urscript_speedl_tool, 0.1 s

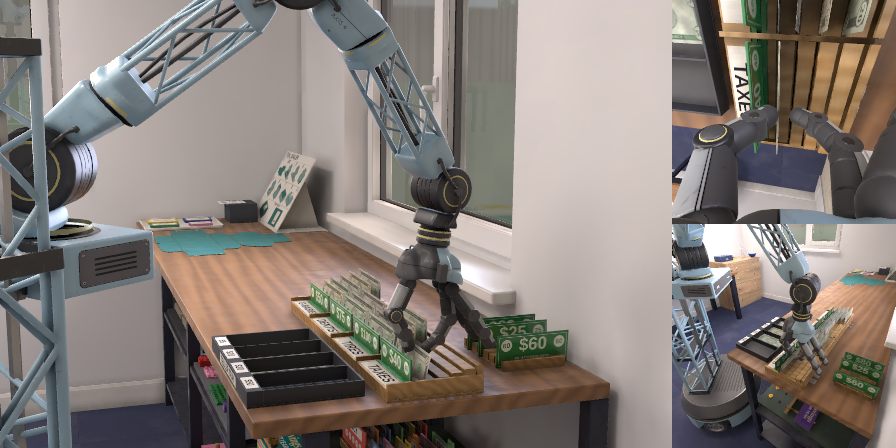R 147 459 1586, -13 99 -3, 95 14 28, 13, tips 0 -19 176, 30 125 157, 0 17 178, -30 125 157. Base. Camera 539, 0 15 99, 100 0 0

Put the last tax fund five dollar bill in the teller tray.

speedl(in_tool([0.000, 0.000, 0.000, 0.00, 0.00, 0.00]), a=5)
rq_move(242)
set_thumb([0.000, 0.051, 0.000])
set_index([0.000, 0.000, 0.000])
set_middle([0.000, -0.045, -0.008])
set_ring([0.000, 0.000, 0.000])
set_base([0.000, 0.000, 0.00])
